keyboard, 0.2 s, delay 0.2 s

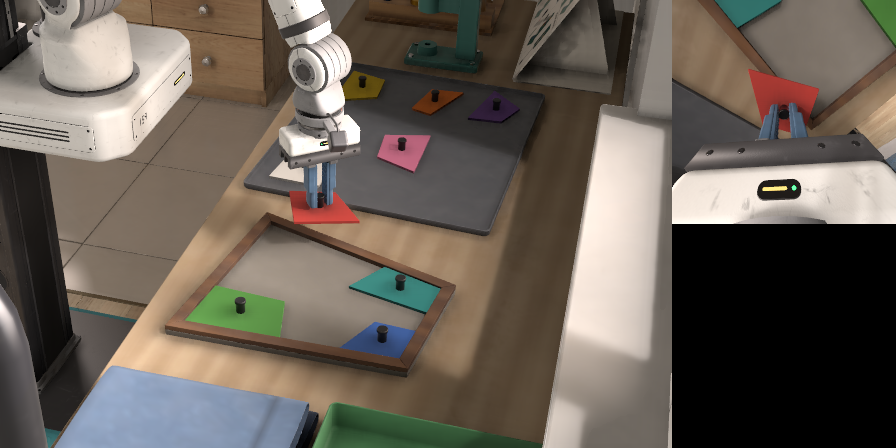R -12 898 1401, 1 100 0, -92 1 -39, 14. Base. Camera 984, 1 56 83, 100 -1 0

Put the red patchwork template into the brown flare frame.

> a17 f15 s8 e9 x14
